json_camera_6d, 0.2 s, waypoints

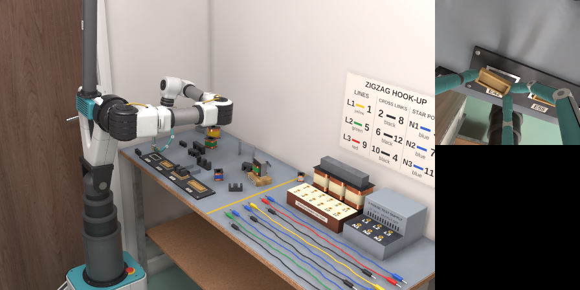R -266 19 2314, -21 95 23, 48 30 -83, 38, tips 0 -55 199, 9 5 200, -9 5 200. Base. Camera 1837, 0 -91 -42
{"arm": {"position": [-0.266, 0.019, 2.314], "rotation": [0.854, 0.064, 0.517, 0.477, 0.303, -0.825], "gripper": 0.038, "thumb": [0.000, -0.055, 0.199], "index": [0.009, 0.005, 0.200], "middle": [-0.009, 0.005, 0.200]}, "base": [0.000, 0.000, 0.000]}

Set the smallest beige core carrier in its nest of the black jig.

{"arm": {"position": [-0.263, 0.035, 2.304], "rotation": [0.778, 0.051, 0.626, 0.589, 0.285, -0.756], "gripper": 0.023, "thumb": [0.000, -0.049, 0.199], "index": [0.007, 0.001, 0.199], "middle": [-0.006, 0.001, 0.199]}, "base": [0.000, 0.000, 0.000]}
